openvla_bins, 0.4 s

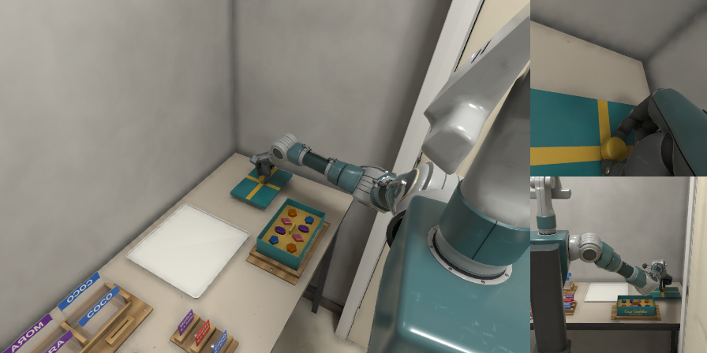R -9 6 1230, -4 78 63, -51 -56 66, 12, tips 15 27 124, 15 63 125, 7 45 63, -10 42 56, -22 41 51. Base. Camera 1628, 4 -78 -63

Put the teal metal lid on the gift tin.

143 112 71 128 128 128 0 128 128 128 128 128 128 128 128 128 128 128 128 128 128 128 128 128 128
